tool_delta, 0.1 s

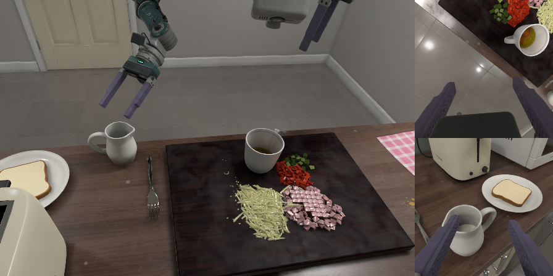R -192 448 567, -44 47 -77, -86 3 51, 69. L 258 280 641, -16 99 -3, -56 -11 -82, 80. Camera 578, 5 69 73, 100 -7 0

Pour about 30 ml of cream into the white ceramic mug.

R501520508518503491465 L500500500500500500500
